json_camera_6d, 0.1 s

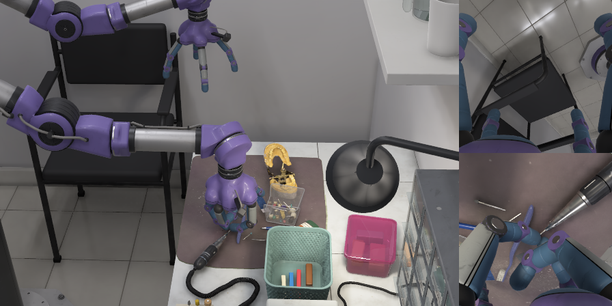R 7 193 1771, 2 82 58, -85 -29 45, 1, tips 0 -4 164, -26 0 113, 0 17 168, -146 0 157. L -93 -265 2233, 2 82 57, 16 56 -81, 195, tips 0 110 179, 110 0 179, 0 -110 179, -110 0 179. Camera 1186, -2 -82 -57
{"right": {"position": [0.007, 0.193, 1.771], "rotation": [-0.531, 0.501, -0.684, -0.847, -0.290, 0.445], "gripper": 0.001, "thumb": [0.000, -0.004, 0.164], "index": [-0.026, 0.000, 0.113], "middle": [0.000, 0.017, 0.168], "ring": [-0.146, 0.000, 0.157]}, "left": {"position": [-0.093, -0.265, 2.233], "rotation": [0.987, -0.107, 0.119, 0.159, 0.562, -0.812], "gripper": 0.195, "thumb": [0.000, 0.110, 0.179], "index": [0.110, 0.000, 0.179], "middle": [0.000, -0.110, 0.179], "ring": [-0.110, 0.000, 0.179]}}

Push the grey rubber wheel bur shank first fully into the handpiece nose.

{"right": {"position": [0.007, 0.186, 1.766], "rotation": [-0.531, 0.501, -0.684, -0.847, -0.290, 0.445], "gripper": 0.002, "thumb": [0.000, -0.004, 0.164], "index": [-0.026, 0.000, 0.113], "middle": [0.000, 0.018, 0.168], "ring": [-0.146, 0.000, 0.157]}, "left": {"position": [-0.093, -0.265, 2.233], "rotation": [0.987, -0.107, 0.119, 0.159, 0.562, -0.812], "gripper": 0.195, "thumb": [0.000, 0.110, 0.179], "index": [0.110, 0.000, 0.179], "middle": [0.000, -0.110, 0.179], "ring": [-0.110, 0.000, 0.179]}}
